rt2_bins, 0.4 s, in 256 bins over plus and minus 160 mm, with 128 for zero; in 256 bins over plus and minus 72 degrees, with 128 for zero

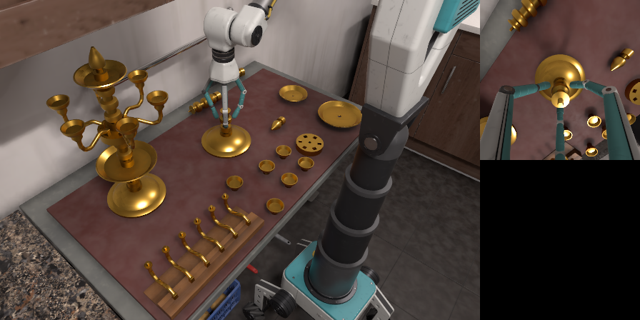R 434 110 107, 0 0 -100, -95 -30 0, 47, tips 0 -30 199, 27 15 200, -26 15 199. Base. Camera -207 698 791, 50 -51 -70, -71 -70 1

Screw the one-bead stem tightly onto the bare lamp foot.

0 128 128 128 128 128 212 187 128 128 128 128 128 128 128 128 128 128 128 128
